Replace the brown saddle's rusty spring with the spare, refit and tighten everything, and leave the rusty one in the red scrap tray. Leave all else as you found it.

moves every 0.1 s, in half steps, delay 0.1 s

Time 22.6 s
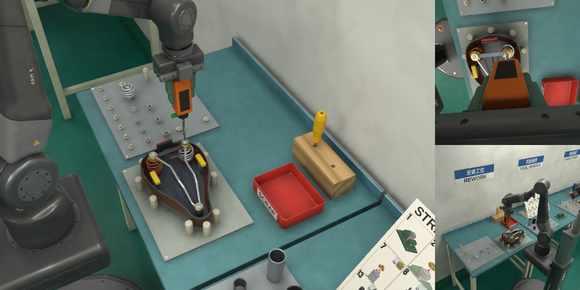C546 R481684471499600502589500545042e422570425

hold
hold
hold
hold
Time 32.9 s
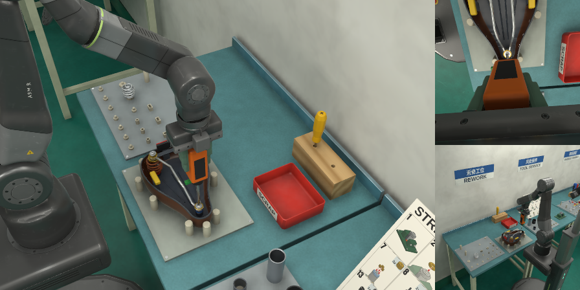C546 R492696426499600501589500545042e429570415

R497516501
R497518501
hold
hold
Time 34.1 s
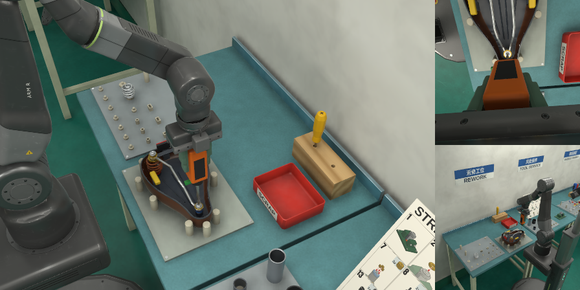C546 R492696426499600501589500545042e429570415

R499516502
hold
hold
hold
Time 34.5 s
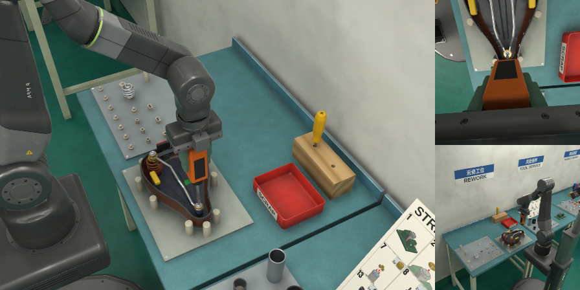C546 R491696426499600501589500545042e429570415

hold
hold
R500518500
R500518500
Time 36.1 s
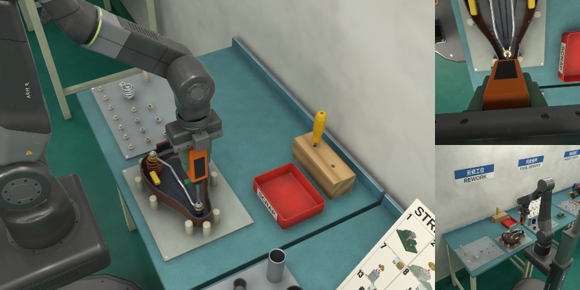C546 R491695426499600501589500545042e429570415

R500516500
hold
hold
hold
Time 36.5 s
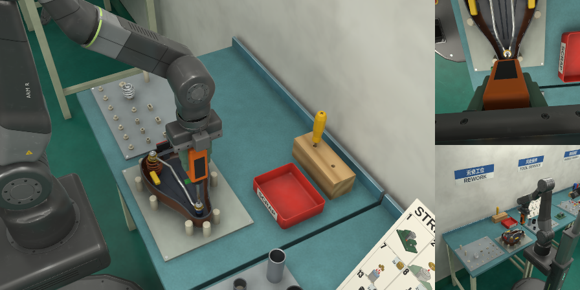C546 R492695426499600501589500545042e429570415

hold
R497508501
R497500501
R500496500
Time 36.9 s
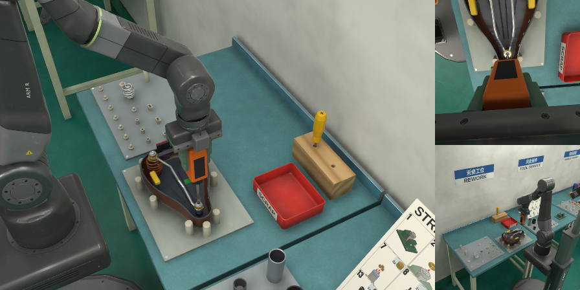C546 R491695426499600501589500545042e428570415

R500490500
R498474499
R502458501
R517436507
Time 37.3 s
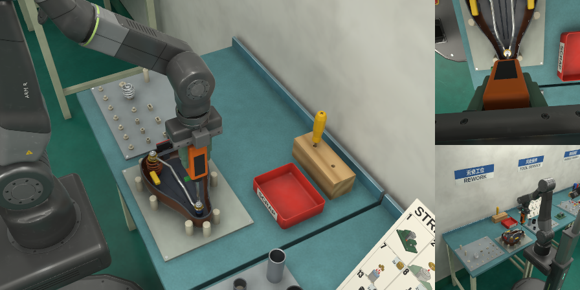C546 R492692426499600502589500545042e426569414

R536426514
R565442524
R587470533
R600490538
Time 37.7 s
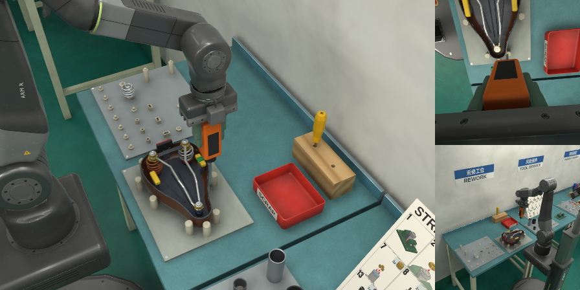C546 R505678431499600501589500545042e429570415

R603496538
R601498537
R599498537
R600498538
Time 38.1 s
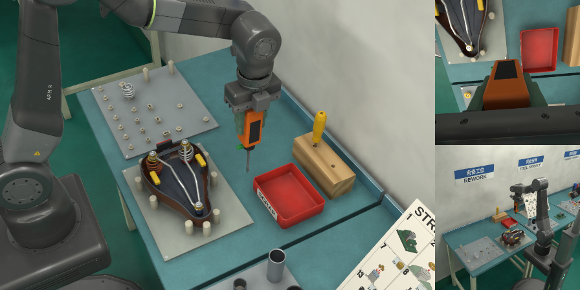C546 R525678438499600501589500546042e443575420

R601498537
R600498536
R599496537
R600496538
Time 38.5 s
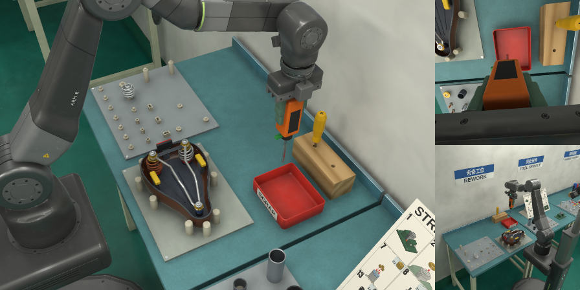C546 R547678447499600501589501545042e460585427

R600496538
R600498538
R597504536
R582526530
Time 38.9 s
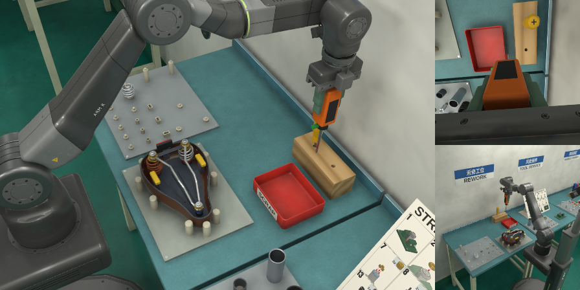C546 R569678455499600501589501545042e478602434

R563548523
R534548513
R510536506
R497516501
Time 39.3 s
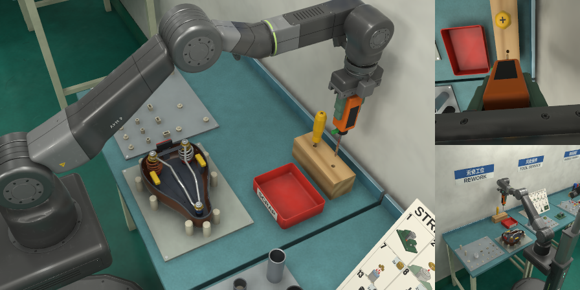C546 R581688459499600501589500545042e490620439

hold
hold
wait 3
R496494500
hold
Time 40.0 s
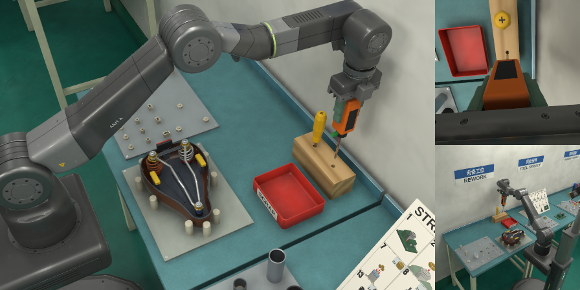C546 R581690459499600502589500545042e491621439

hold
hold
R497510498
R497524498
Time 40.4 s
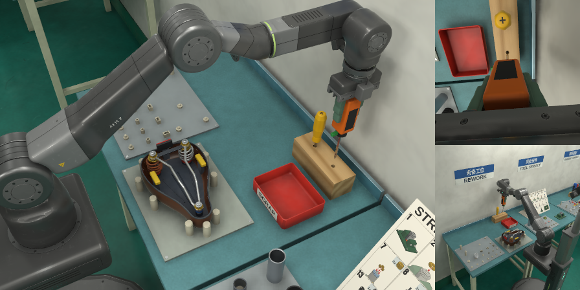C546 R581691459499600502589500545042e491621439

R497530498
R498526499
R497522501
R497518501
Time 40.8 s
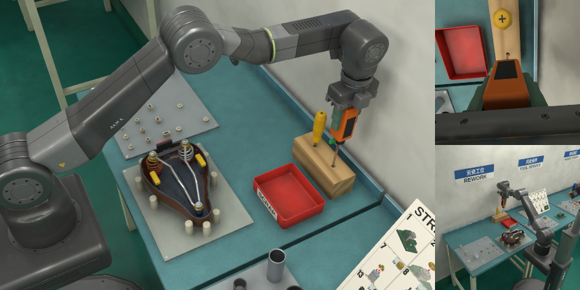C546 R581697459499600502589500545042e491622439

R497516501
R498514499
R498508499
hold
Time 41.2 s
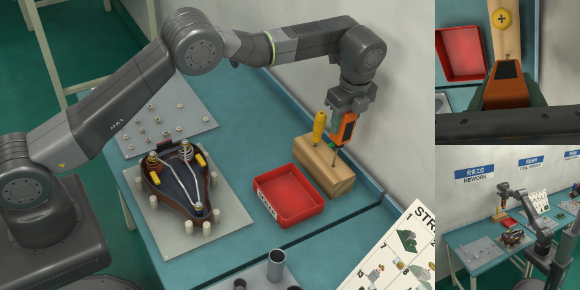C546 R581699459499600502589500545042e492623439

hold
hold
R496508500
R496526500
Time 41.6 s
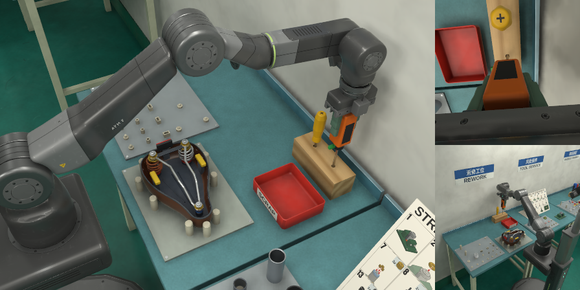C546 R581701459499600502589500545042e492623440

R498540499
R498542499
R496534500
R496520500
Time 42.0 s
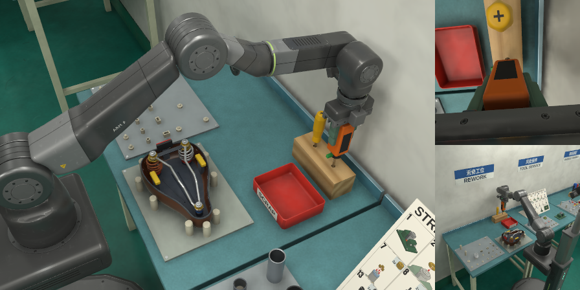C546 R581710459499600502589500545042e493626440

R497506501
hold
hold
hold
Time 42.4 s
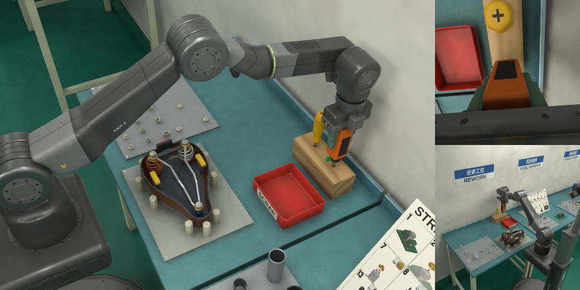C546 R581713459499600501589500545042e494627440

R497496498500500500520
hold
hold
hold
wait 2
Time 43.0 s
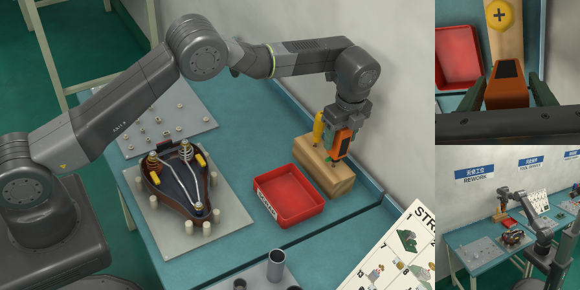C546 R581712459499600501589500545062e494627440

hold
hold
R497482501
R497462501
R497432501
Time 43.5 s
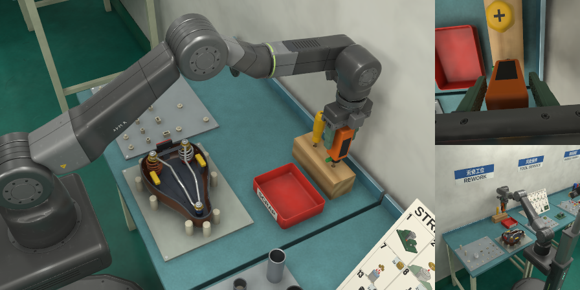C546 R581710459499600501589500545062e493626440

R497416501
R494420499500502500500
R486438501500506500466
R462466505500516500500
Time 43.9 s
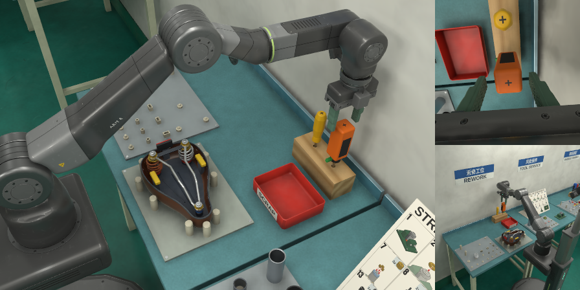C546 R580694459499600501590500544062e491621439

R435486508500528500500
R409496509500538500500
R396498511500546500500
R392498513499548502500
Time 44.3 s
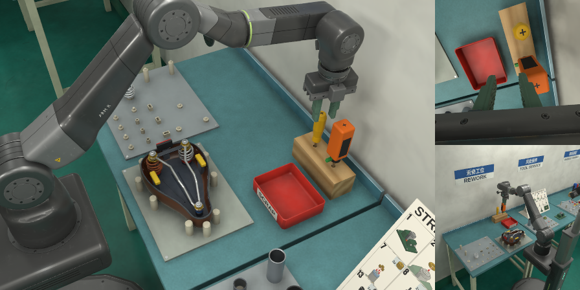C546 R565691461500600502597500523028e481607438

R393498511499548502500
R393500511500546500500
R391498512500546500500
R391498512499548502500
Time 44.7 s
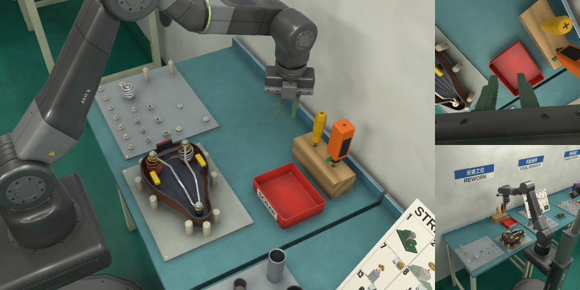C546 R542692464501600501599499487028e465592437

R393498511499548502500
R395498512499548502500
R393498511499548502500
R393500511500548500500
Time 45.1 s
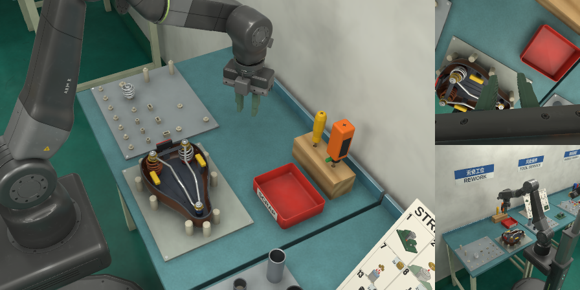C546 R519691467501600500588500453028e450582436

R393500511500546500500
R393508511501546503500
R398520512501546503500
R409542509500542500500
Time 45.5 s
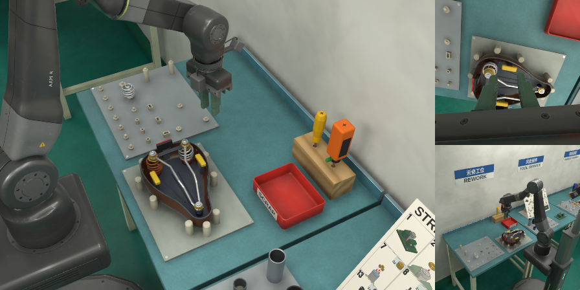C546 R496693469500600500566500425028e436576433

R423564508500534500500
R446580505501524503500
R468584502501514503500
R487568499500506500500
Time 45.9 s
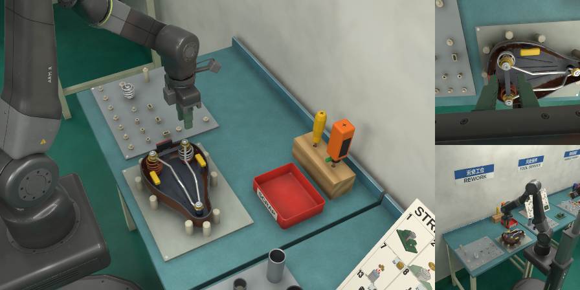C546 R481708471500600500548500412028e432576438

R496544500
R498520499
hold
hold
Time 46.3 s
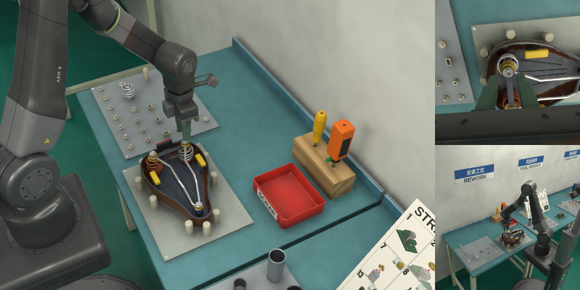C546 R480716471500600500546500411028e437580444

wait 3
R501498498
hold
hold
R499500497
hold
R499502497
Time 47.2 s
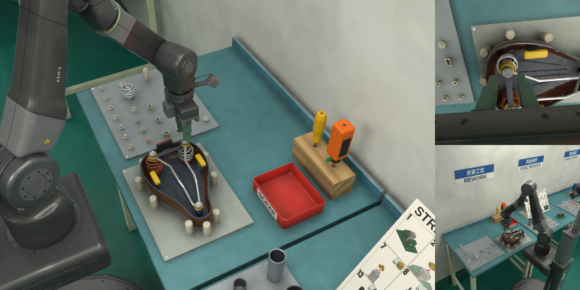C546 R481716471500600500547500412028e437580444

R498514499
R498528499
R498532499
R499526497
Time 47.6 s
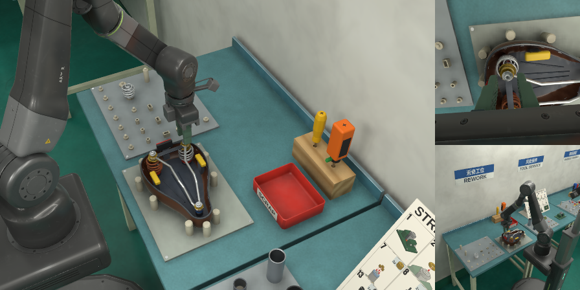C546 R481720471500600500547500412028e439582446

R499514497
hold
hold
R498498499500500500482
hold
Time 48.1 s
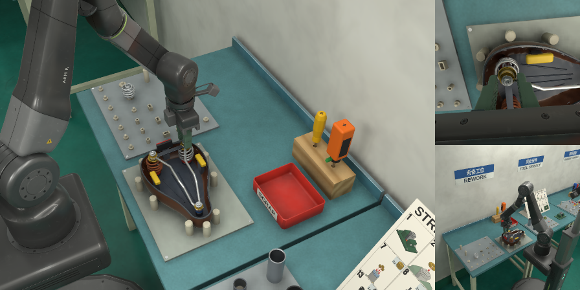C546 R481723471500600500547500412028e441584449

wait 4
R499498497500500500493
hold
R498498499500500500504
hold
hold
R499500497
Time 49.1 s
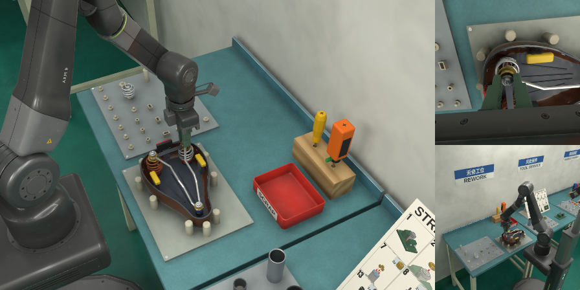C546 R481723471500600499547500412016e441584449

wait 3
R498488499
R497474501
R491466511
R485464526
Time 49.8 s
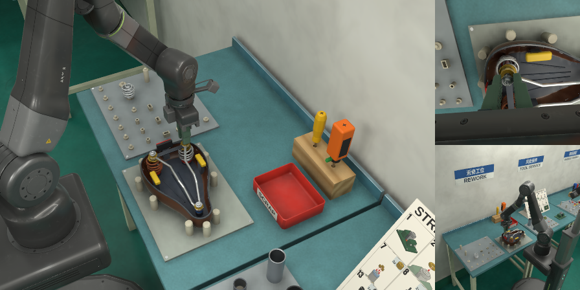C546 R480720471500600499547500411016e440582447

R473476554
R459492578
R452506590
R452516593
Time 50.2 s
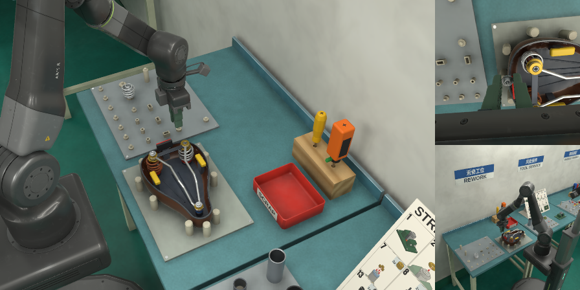C546 R474716485500600499547499412016e434581449

R457538584
R463560571
R474576548
R484582528
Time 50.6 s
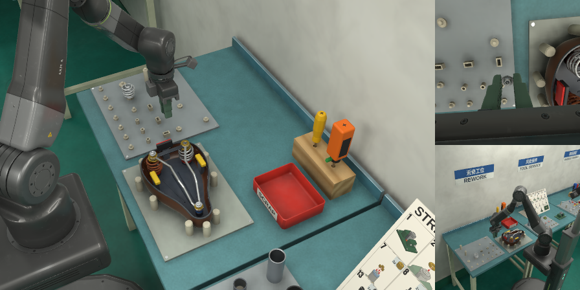C546 R465726502500600499547499412016e431588463

R494568510
R497544501
R499518497
R499504497
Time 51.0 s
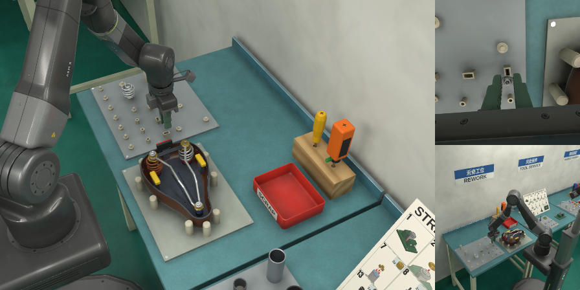C546 R464739505500600499547499412016e433598474

hold
hold
R498514496
R494528494
R496528495
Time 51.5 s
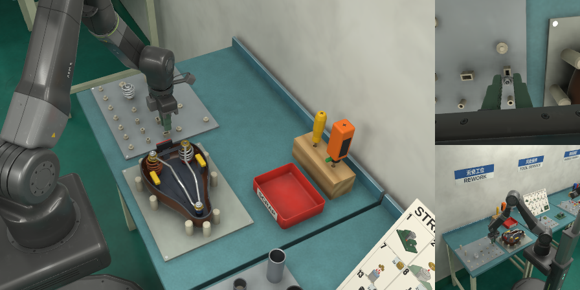C546 R463741505500600499547499412016e434599475

R498522496
R499518497
R499514497
R499508497
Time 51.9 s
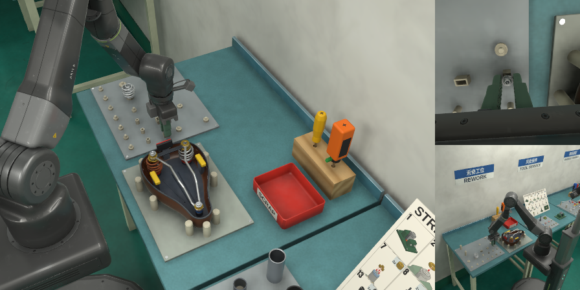C546 R463746504500600499547499412016e435603479

hold
hold
R498500499503500499512
hold
R499500497500500500500
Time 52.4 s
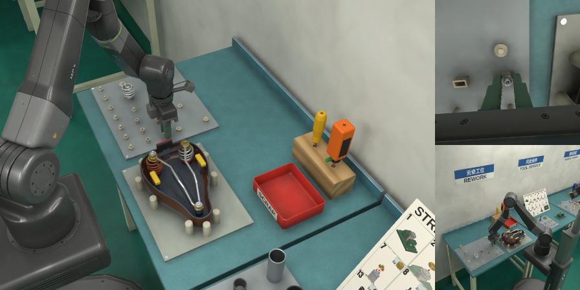C546 R463747504500600500547500412016e435604479

hold
hold
hold
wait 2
R501480498
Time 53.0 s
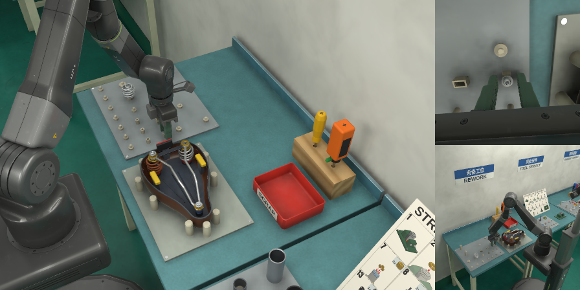C546 R463747504500600500547500412028e435604479

R501458498
R502432492500492500500
R505414484500482500500
R513412470500464500500
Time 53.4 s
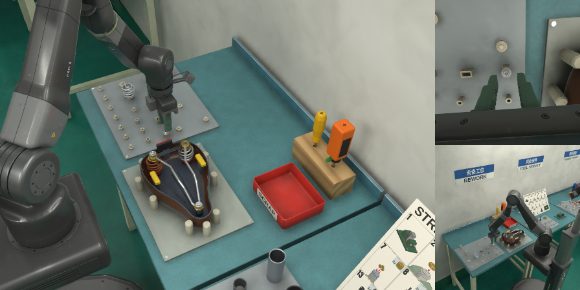C546 R463737504500600500550500414028e433598474

R520420458500448500500
R523438453500440500500
R524458451500438500500
R524474451500436500500
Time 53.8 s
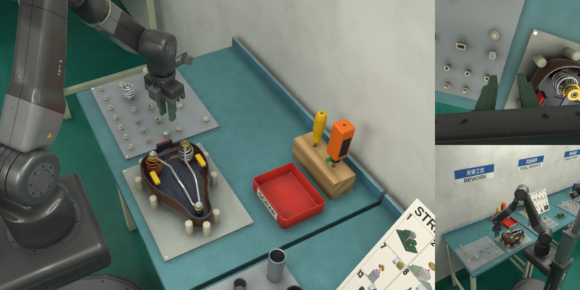C546 R468720494500600500583500444028e431585457

R524480451500436500500
R524486451498436499500
R525492450498436499500
R525496450500434500500
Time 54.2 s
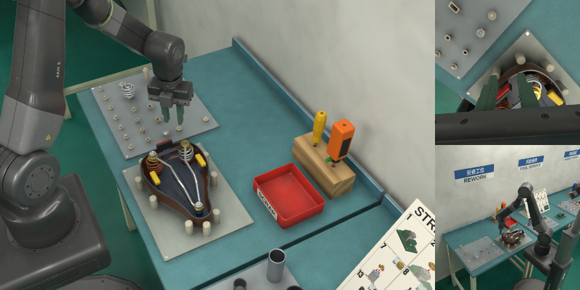C546 R473718485500600500598500483028e433582452

R524496451500436500500
R523498453500438500500
R521500457500442500500
R518500466498454499500
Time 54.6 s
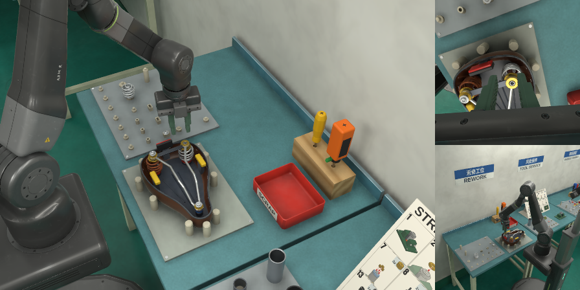C546 R479717475500600500596500530028e436581447

R510498478498470499500
R504498489500486500500
hold
hold
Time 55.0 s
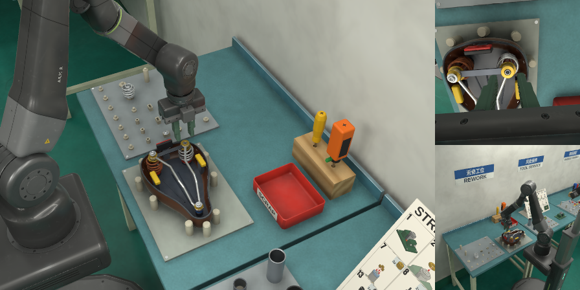C546 R481717471500600500588500547028e438581445

hold
R498516499
R498530499
R500534500
R498526499
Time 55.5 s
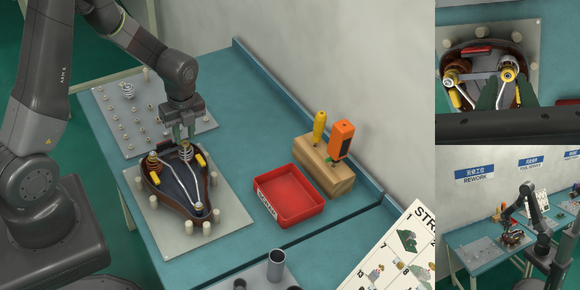C546 R481722471500600500588500547028e440582447

R498514499
hold
hold
R499500497501500498489
hold
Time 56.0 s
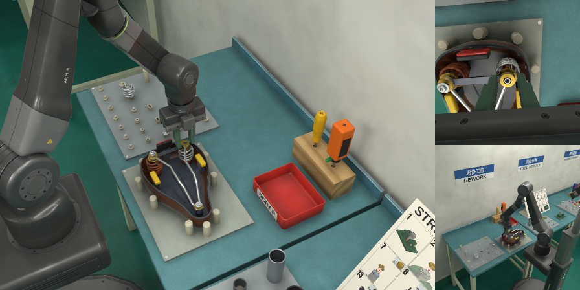C546 R481724471500600500588500547028e442584450

hold
hold
hold
hold
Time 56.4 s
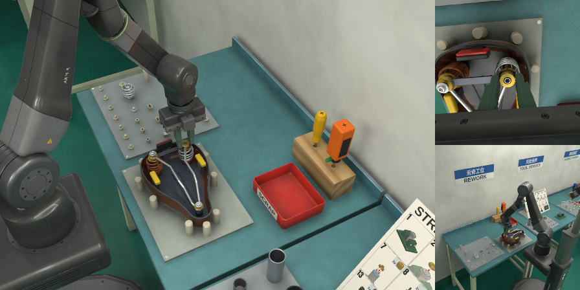C546 R481725471500600500588500547023e442584450

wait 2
R498498499500514500500
R498498499500528500500
R498498499500534500500
R499498497500536500500
